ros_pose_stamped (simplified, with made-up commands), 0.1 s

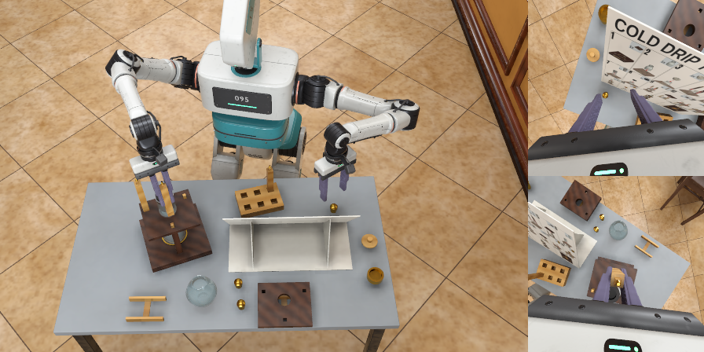R 572 -131 330, 21 16 -97, 61 -79 0, 19. L 361 351 218, 4 4 -100, 70 -71 0, 67. Base. Camera 1436 384 1655, -60 -15 -79, -21 98 -2
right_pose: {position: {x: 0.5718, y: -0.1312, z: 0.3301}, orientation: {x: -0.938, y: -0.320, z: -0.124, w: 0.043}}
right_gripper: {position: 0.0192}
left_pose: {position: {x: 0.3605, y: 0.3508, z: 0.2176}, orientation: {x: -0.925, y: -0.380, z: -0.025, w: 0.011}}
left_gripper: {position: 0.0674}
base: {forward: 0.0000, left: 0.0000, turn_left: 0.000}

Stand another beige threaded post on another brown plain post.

right_pose: {position: {x: 0.5740, y: -0.1337, z: 0.3064}, orientation: {x: -0.946, y: -0.295, z: -0.130, w: 0.041}}
right_gripper: {position: 0.0002}
left_pose: {position: {x: 0.3605, y: 0.3508, z: 0.2177}, orientation: {x: -0.925, y: -0.380, z: -0.025, w: 0.011}}
base: {forward: 0.0000, left: 0.0001, turn_left: 0.000}
